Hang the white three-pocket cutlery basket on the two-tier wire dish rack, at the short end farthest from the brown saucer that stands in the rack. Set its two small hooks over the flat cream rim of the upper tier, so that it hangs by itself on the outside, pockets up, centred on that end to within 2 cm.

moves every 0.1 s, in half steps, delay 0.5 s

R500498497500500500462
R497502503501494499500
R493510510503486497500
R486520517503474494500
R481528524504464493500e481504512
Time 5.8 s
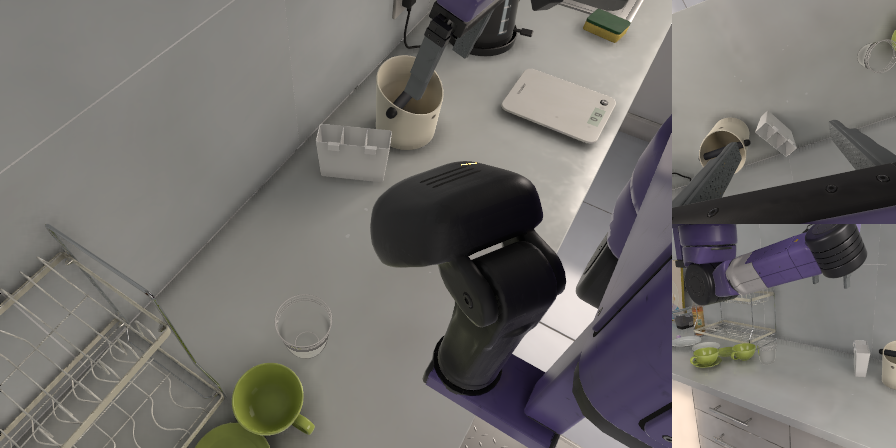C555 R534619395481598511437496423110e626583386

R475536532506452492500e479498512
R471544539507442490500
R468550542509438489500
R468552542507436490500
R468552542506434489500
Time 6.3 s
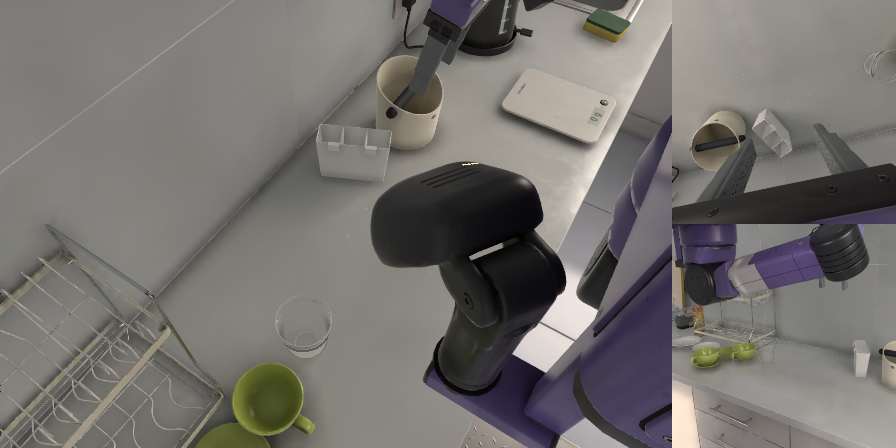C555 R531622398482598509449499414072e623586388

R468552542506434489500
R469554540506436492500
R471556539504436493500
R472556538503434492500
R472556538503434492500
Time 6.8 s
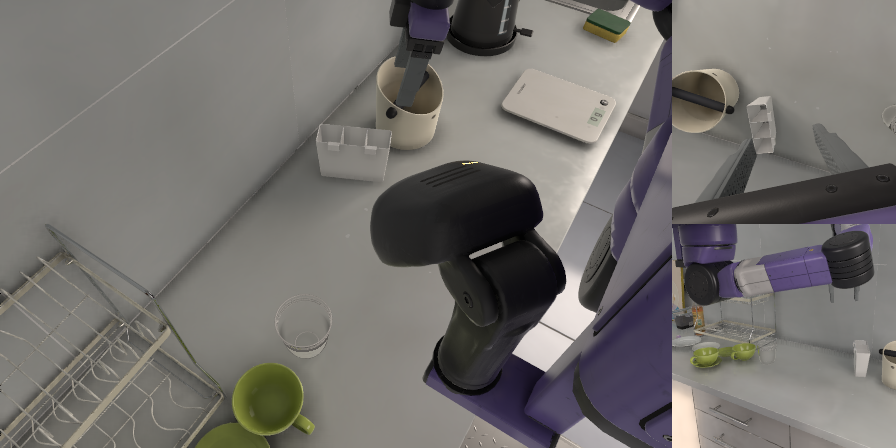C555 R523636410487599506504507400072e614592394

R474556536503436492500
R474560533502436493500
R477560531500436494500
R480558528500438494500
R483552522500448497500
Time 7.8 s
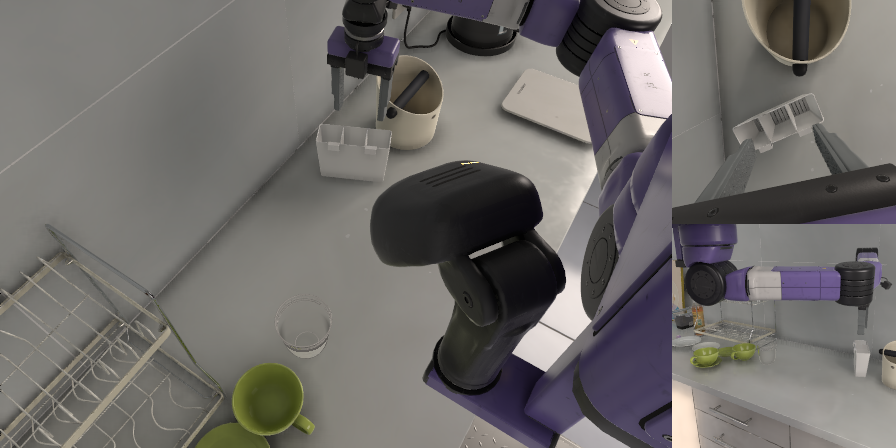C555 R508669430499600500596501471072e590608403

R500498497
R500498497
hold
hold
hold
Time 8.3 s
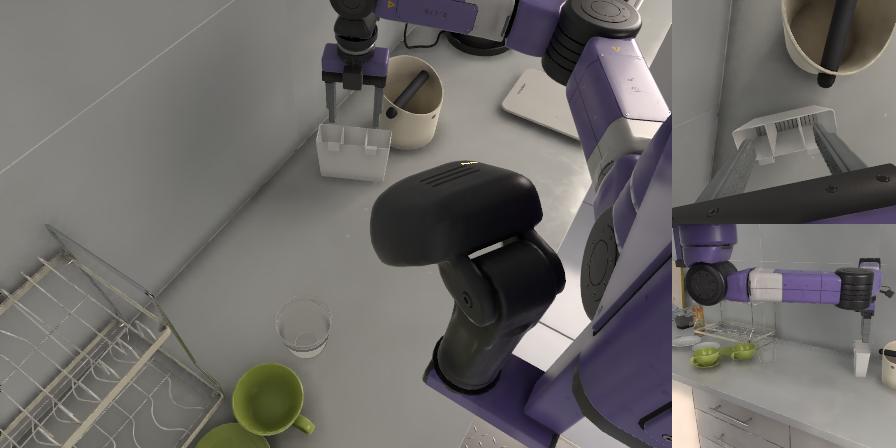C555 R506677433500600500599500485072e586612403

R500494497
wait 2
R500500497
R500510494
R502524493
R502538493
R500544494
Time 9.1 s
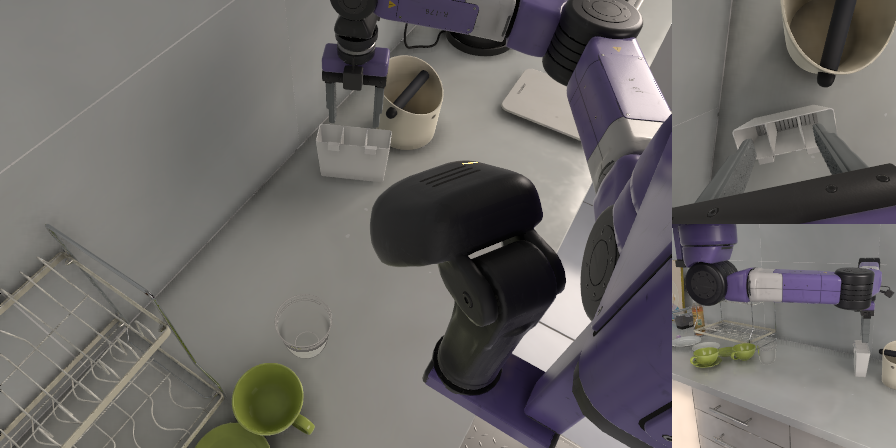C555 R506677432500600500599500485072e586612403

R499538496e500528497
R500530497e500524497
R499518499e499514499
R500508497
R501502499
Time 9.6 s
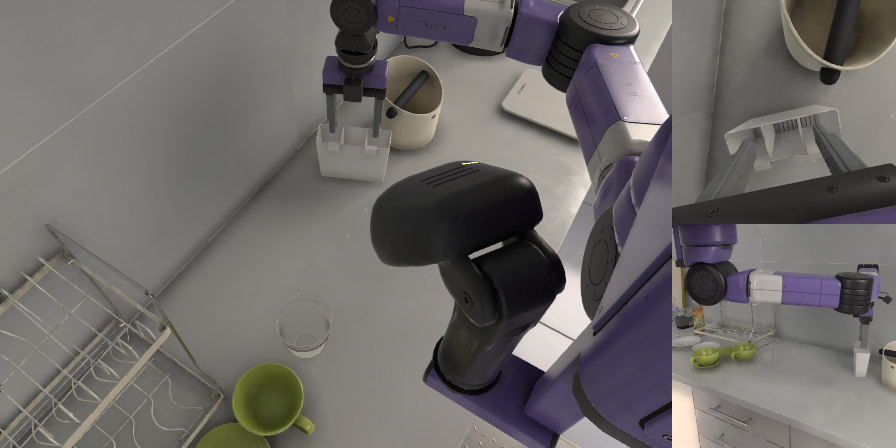C555 R506683431500600500599500485072e587615403

hold
hold
R500498497500500500460
R500498497500500500460
R499498499500500500460
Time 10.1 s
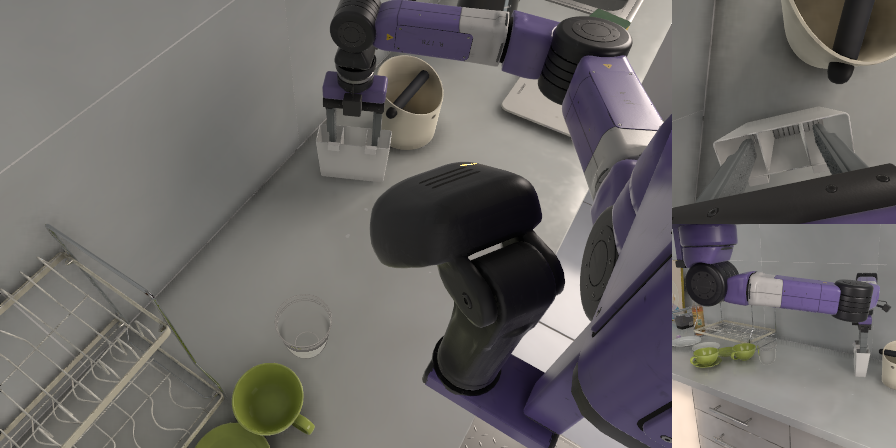C555 R506690431500600500599500485072e587620402

hold
R501498499500500500460
R501498499501500499490
R501498499501500499490
R501498499500500500490
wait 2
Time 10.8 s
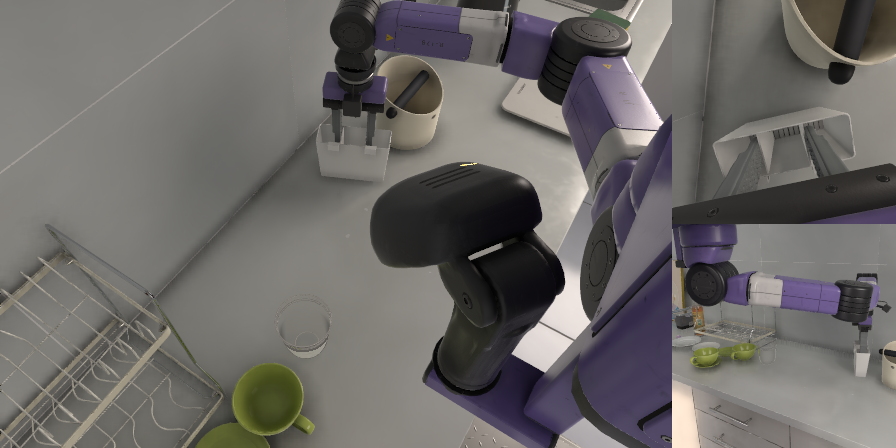C555 R506690431500600500599500485051e587620402

hold
hold
hold
R499482499
R497462497
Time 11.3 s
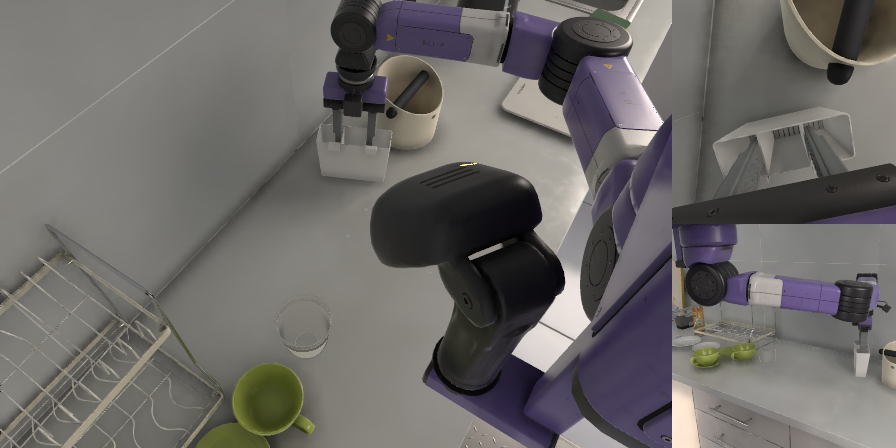C555 R506690431500600500599500485050e587620402

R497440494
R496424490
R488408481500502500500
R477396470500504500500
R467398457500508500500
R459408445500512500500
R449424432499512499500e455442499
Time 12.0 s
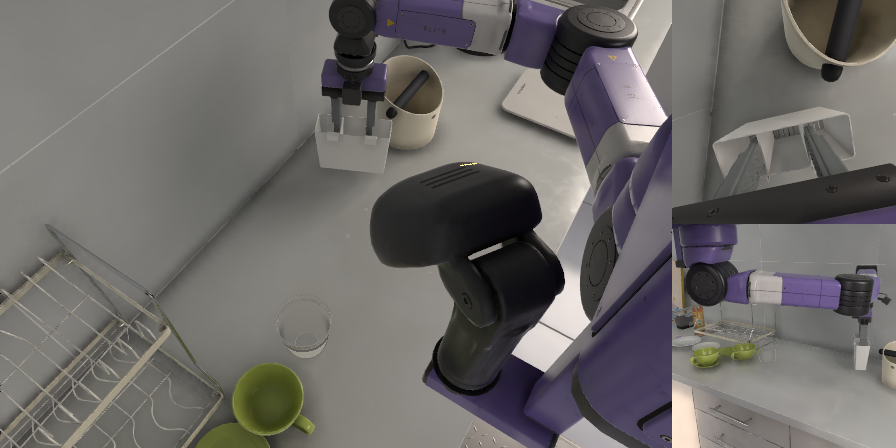C555 R506683431500600500599500485050e587616403

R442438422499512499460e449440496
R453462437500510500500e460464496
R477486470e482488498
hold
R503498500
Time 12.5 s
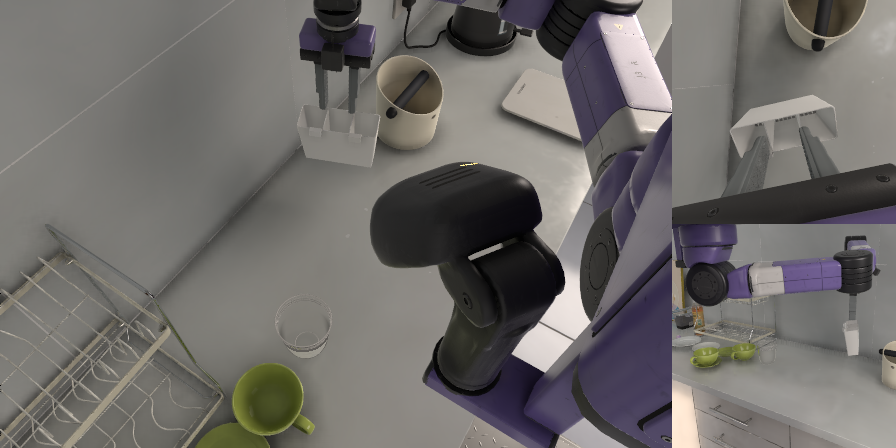C555 R497655420500600500598500478040e581602403

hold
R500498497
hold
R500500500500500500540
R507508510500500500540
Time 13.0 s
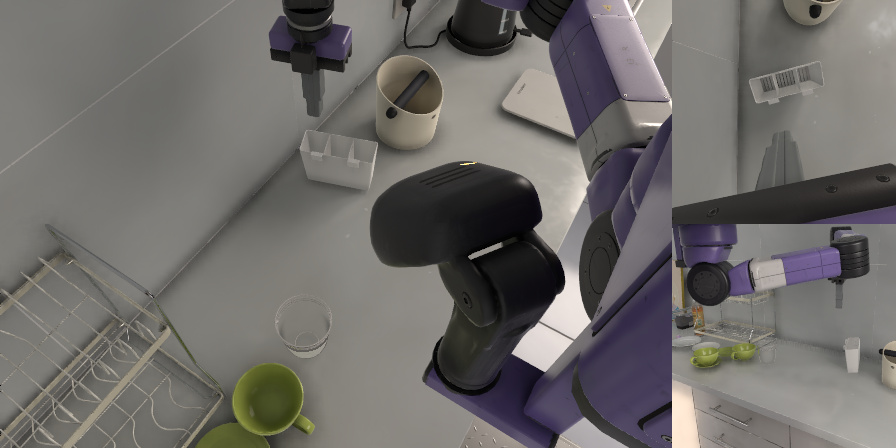C555 R489649409500600500596500472000e573593403

R515520519500500500540
R525538532500500500540
R530552540500500500540
R534568547500500500528
R534576547
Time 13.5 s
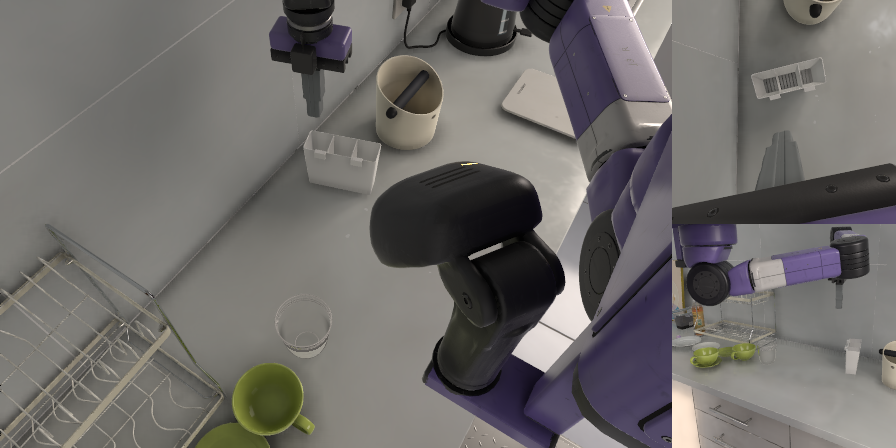C555 R490650410500600500596500473000e573593403

R528570537
R518558524
R510540513
R506522506
R503508500
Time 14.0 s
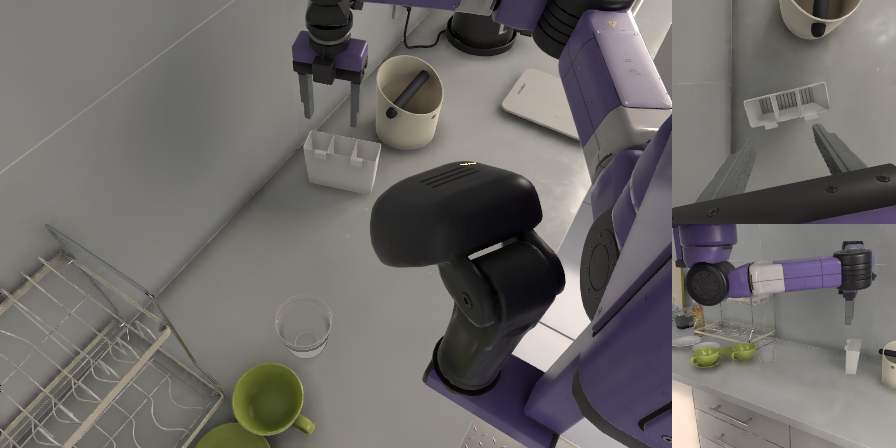C555 R496662419500600500596500473072e579601404

hold
R500498500
hold
R500498497
R499510496
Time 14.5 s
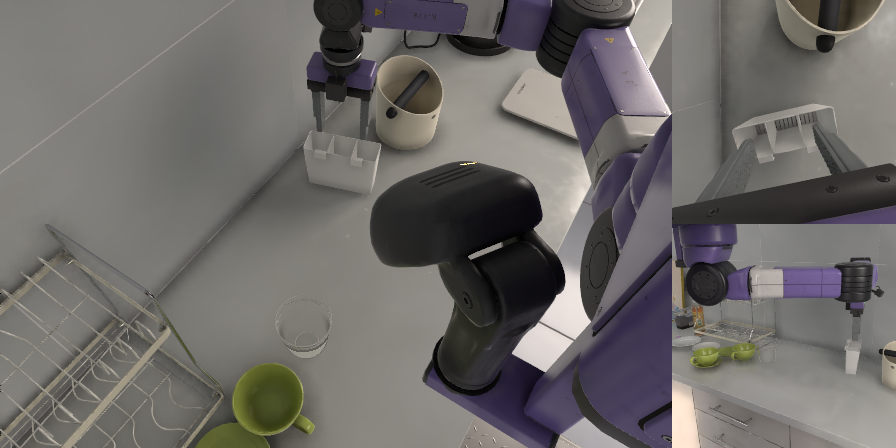C555 R501677426500600500596500473072e583609404

R499524496
R500536494
R500542494
R499536496
R500528497
R501518499
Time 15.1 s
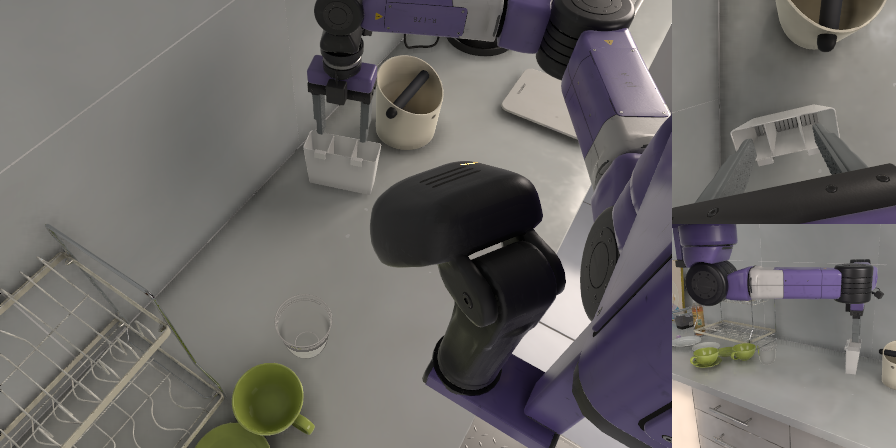C555 R501678426500600500596500473072e583609404

R501508499
R501502499
hold
hold
R499496499500498500460
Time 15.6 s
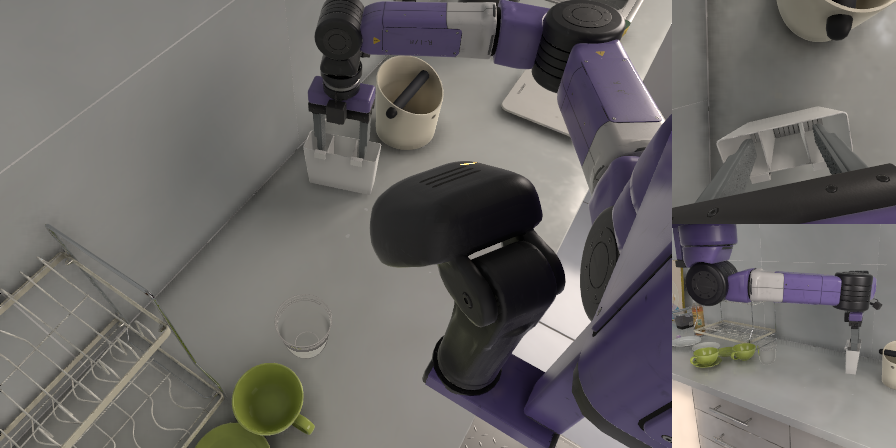C555 R500689425500600500596500473072e582615403

R499498499500498500460
R501498499500500500460
R501498499500502500460
R501498499500500500490
R499498499500500500490
R499498499500500500490
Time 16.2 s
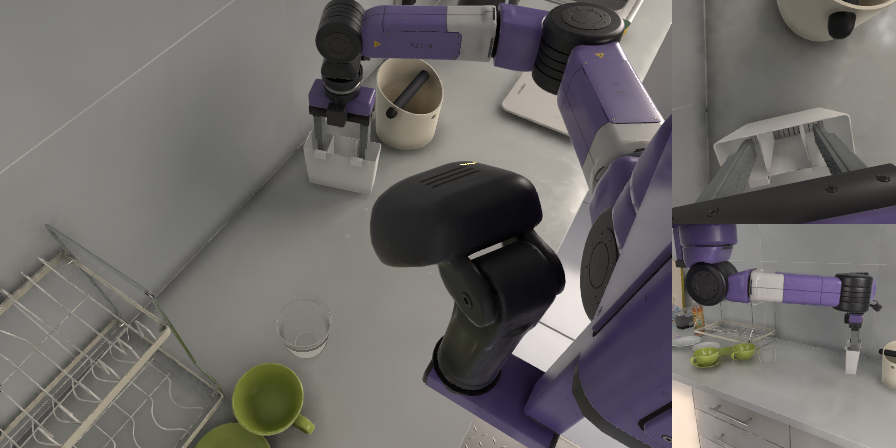C555 R501690425500600500596500473072e583616403

hold
R501498499
hold
hold
hold
hold
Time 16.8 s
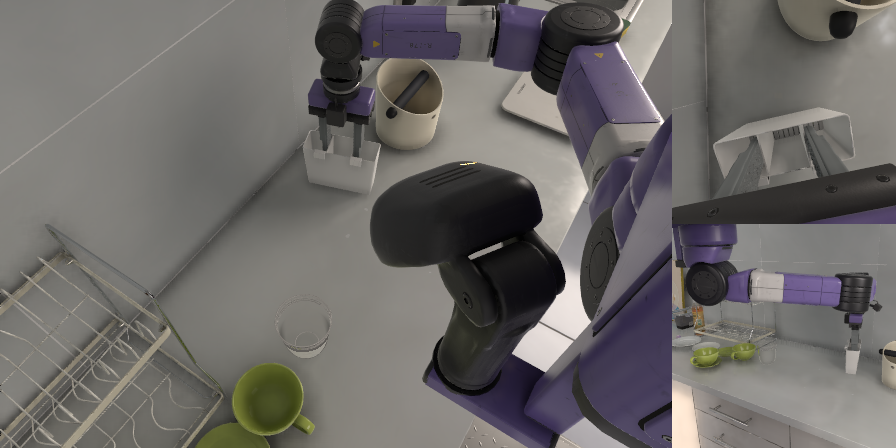C555 R500690425500600500596500473050e582616403

R500482497
R500464497
R499444496
R495428491
R490412484e493460504
R482400476500502500500
R474400464500506500500
R466408453500510500500
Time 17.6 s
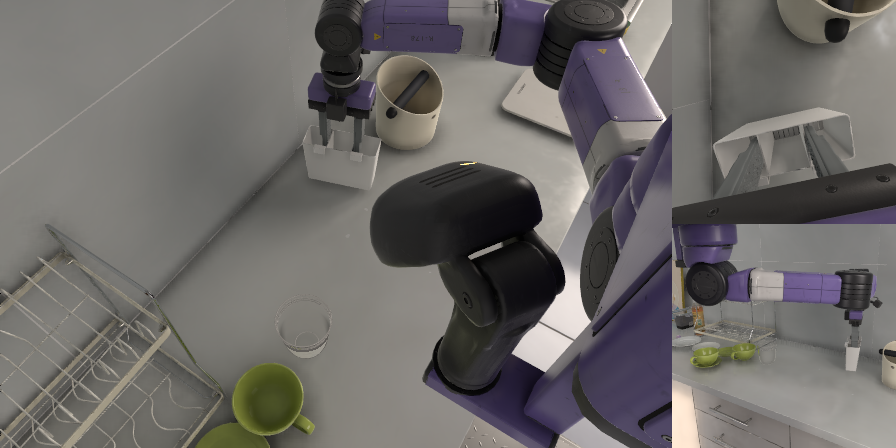C555 R500687425500600500596500473050e583614403

R455422441500510500500
R448434431500510500500
R441450421500510500500
R440464417500508500500
R437478414500508500500
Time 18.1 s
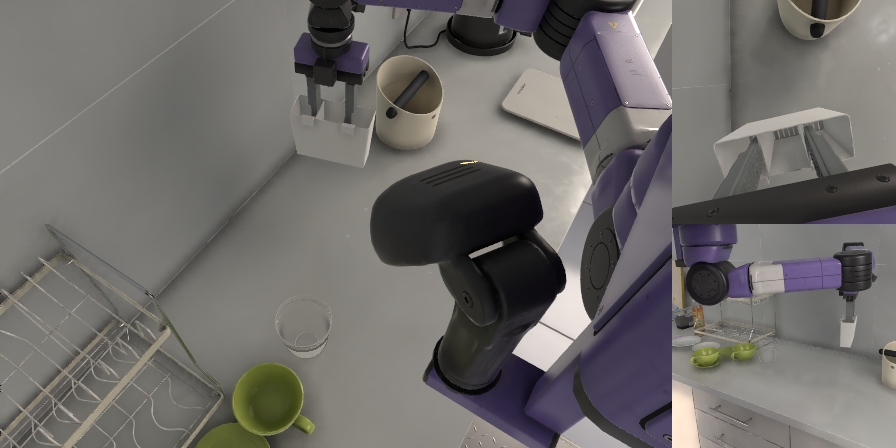C555 R495661418500600500595500470050e580601404

R434488414499510501500
R434494414499510501500
R435496412500510500500
R435496412500510500500
R435498412499508501500
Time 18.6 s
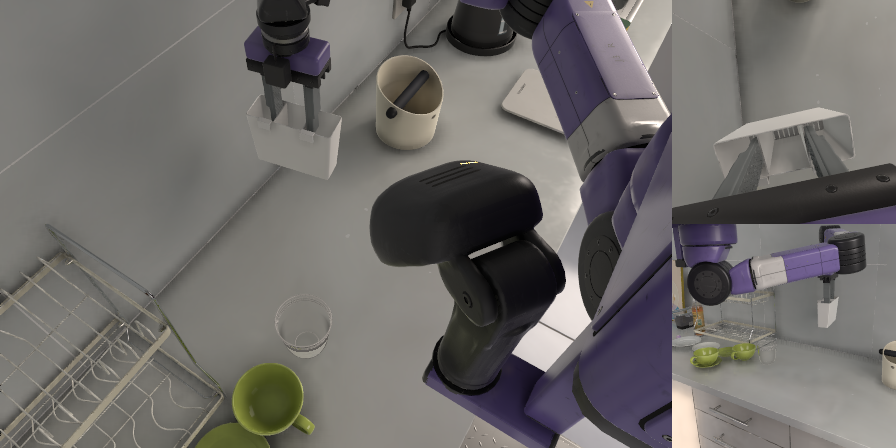C555 R480647398500600501592500462050e566591402

R435498412499508501500
R435498412500510500500
R435496412500510500500
R438496412500508503500
R444496418500506503500
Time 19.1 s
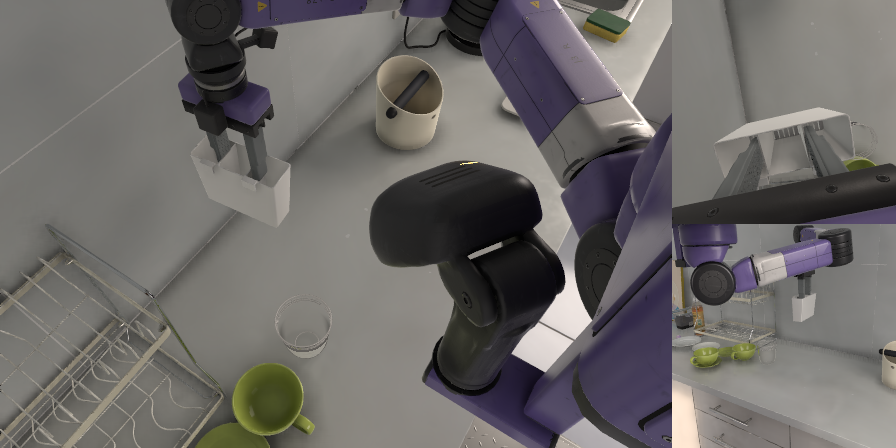C555 R464646376501600501589500454050e545588397

R448496425e436506453
R457496438
R467498451
R479496470
R489496483500500500500
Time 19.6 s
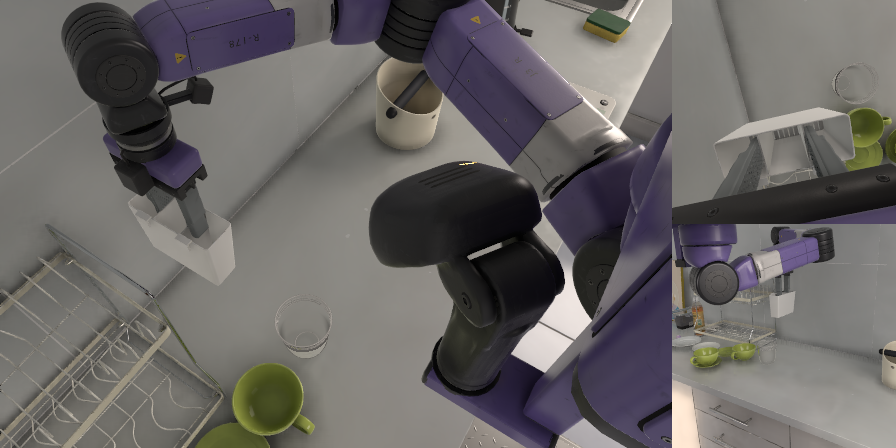C555 R444646350500600500584500446050e523586386

R496496493
R500498497
hold
hold
hold
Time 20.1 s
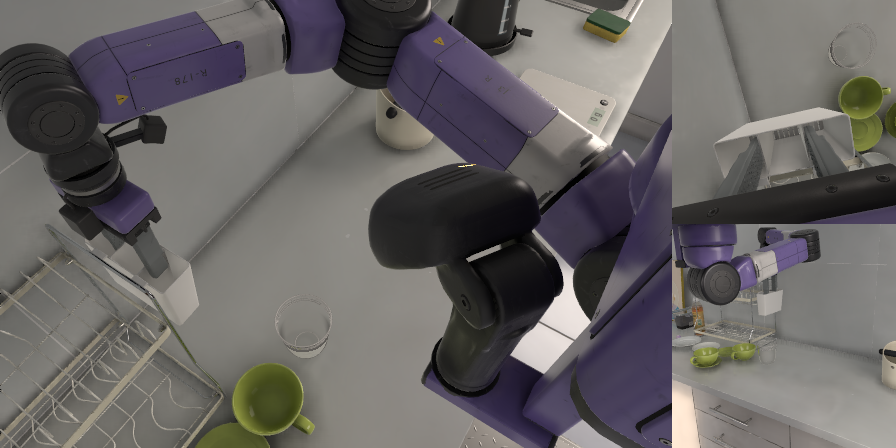C555 R434646336500600500583500445050e510587375

hold
hold
R503496503
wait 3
R499496493
R495496486
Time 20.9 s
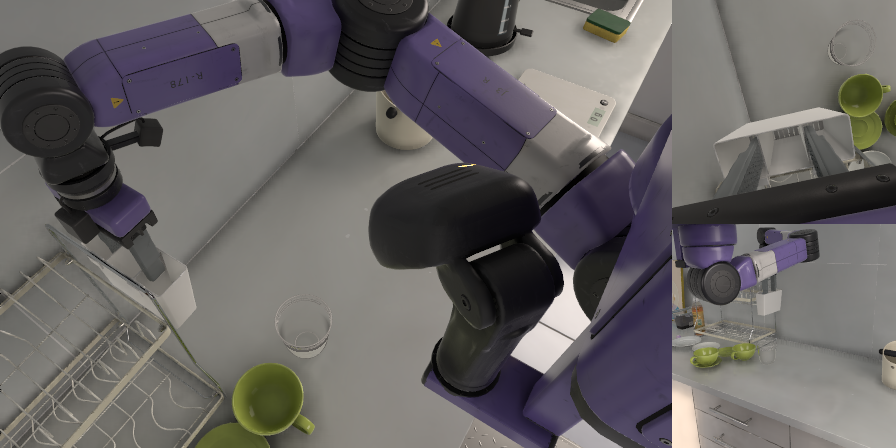C555 R434646336500600500583500445050e509587374

R493498484
R495498486
R497498489
R499500493
R500502497
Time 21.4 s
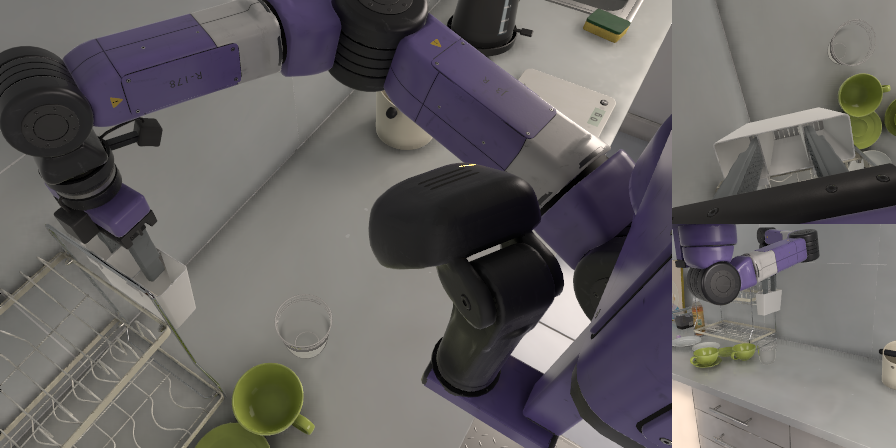C555 R434646335500600500583500445050e509587374

R501504499
R501508499
R501510499
R501510499
R501510499
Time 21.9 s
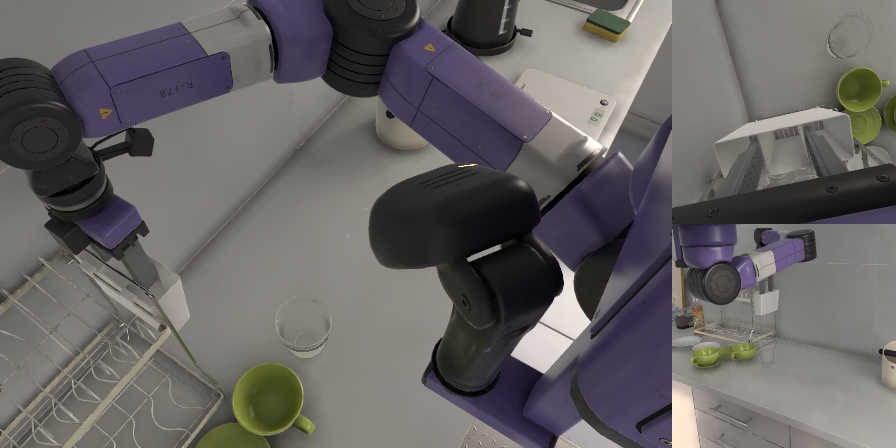C555 R432647332500600500583500445050e507587372

R501508499
R501506499
hold
hold
hold
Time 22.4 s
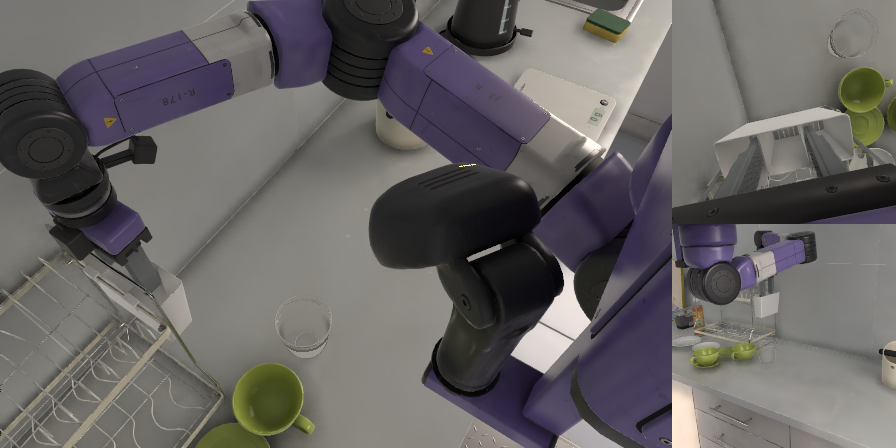C555 R432650332500600500583500445050e507589372

R501498499500500500516
hold
hold
hold
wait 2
R503490500
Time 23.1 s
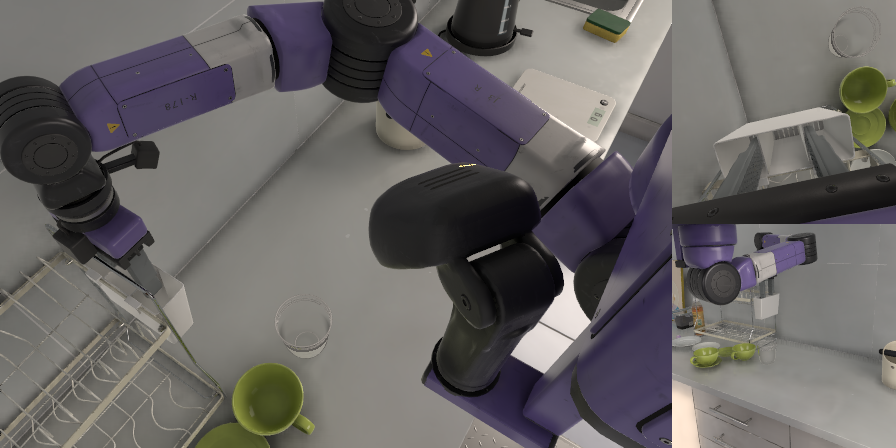C555 R432652332500600500583500445050e507590373

R504478502
R511464503
R524452505
R538444505
R552442508
R558448508
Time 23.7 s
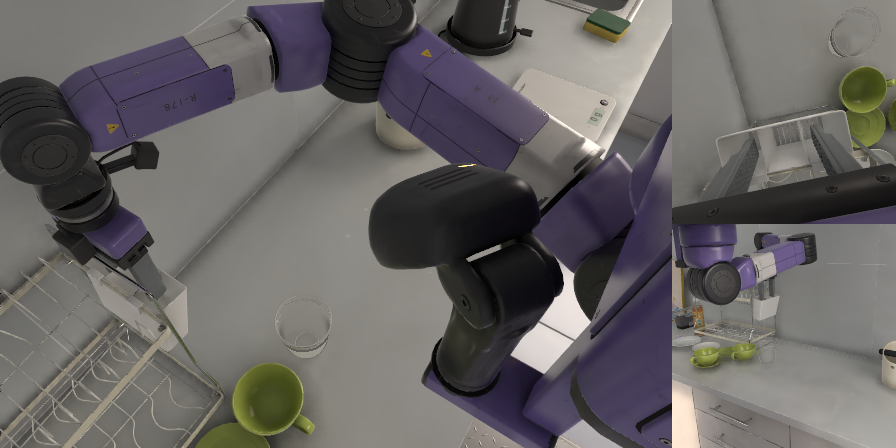C555 R432651332500600500583500445066e507589373

R555458505
R545470504
R532480502
R518486502
R508492500
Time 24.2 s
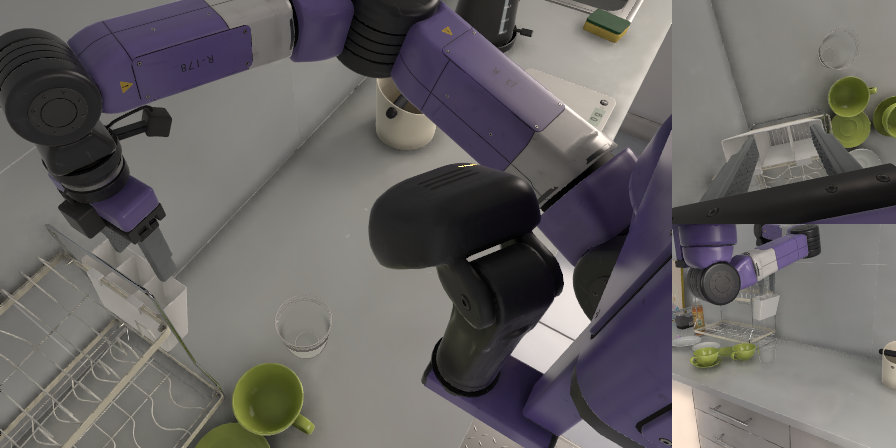C555 R440639334500600500583500445066e513582376

hold
hold
hold
hold
hold
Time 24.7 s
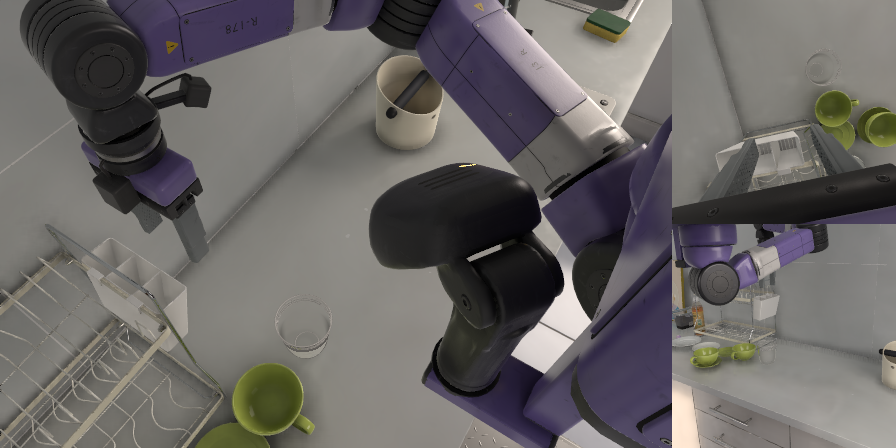C555 R450632335500600500583500445066e521578381

hold
hold
hold
hold
hold
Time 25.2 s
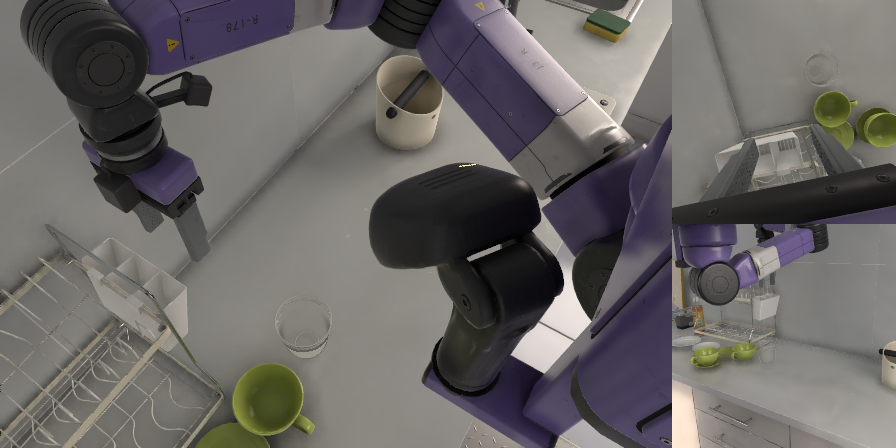C555 R450631335500600500583500445066e521578381

hold
hold
hold
hold
hold
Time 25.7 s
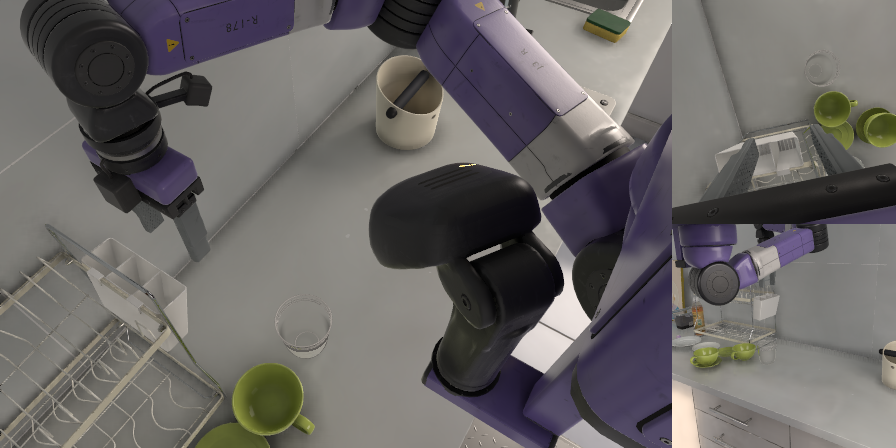C555 R450631335500600500583500445066e521578381

done
